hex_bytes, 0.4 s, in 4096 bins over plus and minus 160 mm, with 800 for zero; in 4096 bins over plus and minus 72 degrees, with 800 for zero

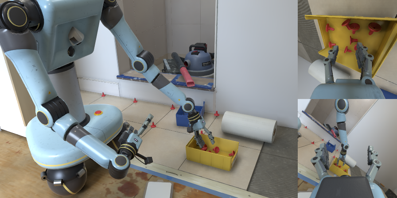R -64 522 963, 35 -23 91, 60 -68 -41, 104. L 247 797 1195, 40 89 -23, -76 46 46, 52. Camera 888, -3 40 92, 100 7 0

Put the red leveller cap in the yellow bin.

8008008008008008000077F670F5829487F88A31C6
